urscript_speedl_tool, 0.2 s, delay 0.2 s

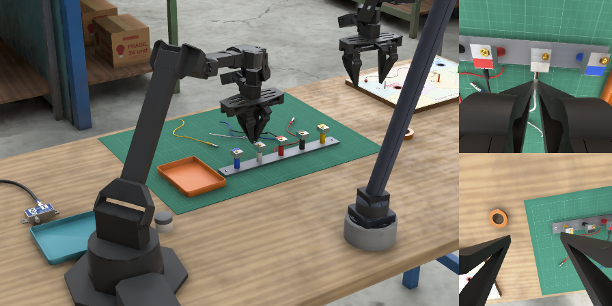R 317 657 1656, -1 100 -3, -90 -2 -43, 66. L 48 770 1585, -1 100 2, -85 0 -52, 4. Camera 818, 0 45 89, 100 1 0

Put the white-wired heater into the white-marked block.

speedl(in_tool([0.000, 0.000, 0.000, 0.00, 0.00, 0.00]), a=5) # right
rq_move(0) # right
speedl(in_tool([0.022, -0.001, -0.002, -0.01, 0.00, 0.02]), a=5) # left
rq_move(255) # left
